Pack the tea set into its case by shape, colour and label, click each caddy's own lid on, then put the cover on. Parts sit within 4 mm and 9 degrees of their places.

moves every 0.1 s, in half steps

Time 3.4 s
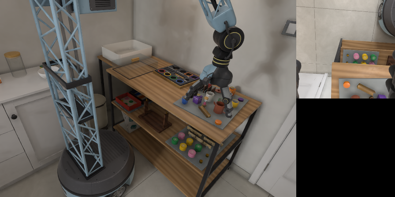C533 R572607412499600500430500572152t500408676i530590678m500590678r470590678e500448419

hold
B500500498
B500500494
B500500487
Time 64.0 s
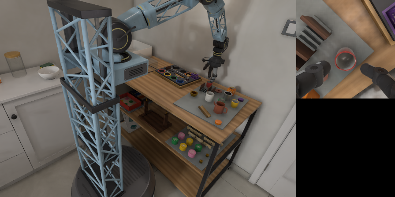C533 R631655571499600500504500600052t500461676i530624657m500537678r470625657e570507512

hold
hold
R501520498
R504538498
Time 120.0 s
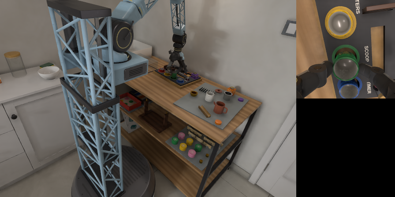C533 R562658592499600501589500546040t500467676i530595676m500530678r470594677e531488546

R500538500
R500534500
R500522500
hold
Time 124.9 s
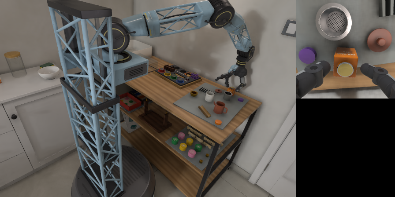C533 R665660544499600500442500581053t500461676i530624657m500537678r470625657e585528488

R501526498
hold
R500500500
hold
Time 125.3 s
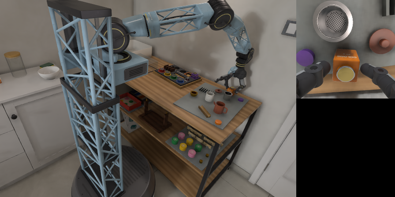C533 R665662544500600500442500581053t500461676i530624657m500537678r470625657e586530488

hold
Rt500503500m500497500
Rt500507500m500493500
Rt500510500m500490500
Rt500502500i500500501m500497500
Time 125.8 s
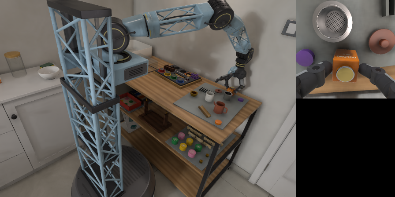C533 R665662544500600500442500581042t500466676i530624657m500531678r470625657e586530488

Rt500506499i500498502m500491498r500498502
Rt500510497i500493506m500483495r500494505
Rt500513496i500493506m500480493r500491507
Ri500492506r500492506
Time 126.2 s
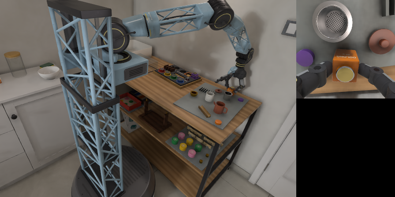C533 R665663544500600500442500581039t500467675i530619661m500529678r470619662e586530488

R499484502t500514496i500492506m500480494r500492506
R497458503500498500500i500492506r500492505
R487424515500488500500i500492505r500492505
R470402532500472500500i500492505r500492505
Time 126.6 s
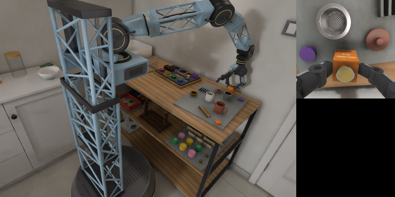C533 R664655545500600500440500580038t500468675i530610668m500529678r470609669e584525488

R446402557500456500500i500492505r500492505
R427420577500446500500i500492505r500492505
R412446591500440500500i500492504r500493504e479448519
R408470598499438502500
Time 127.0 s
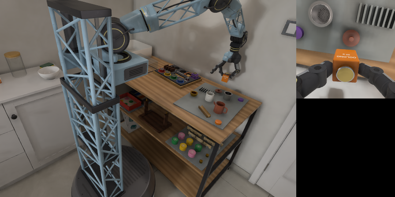C533 R650639559501600500416500554038t500468675i530600674m500529678r470600674e579510490

R407486600499434502500
R405494603499432502500i500497501
R403498601500432500500
R403498601502432501500
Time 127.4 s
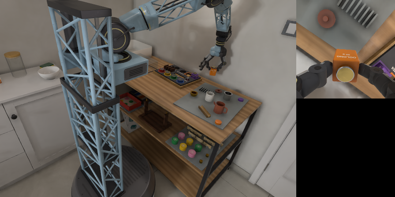C533 R631637578501600499401501511038t500468675i530595676m500529678r470598675e576507498

R404500600502432501500e491508542
R406500601502434501500e489512546
R404508600502438501500e489516553
R406518598500442500500e488524561
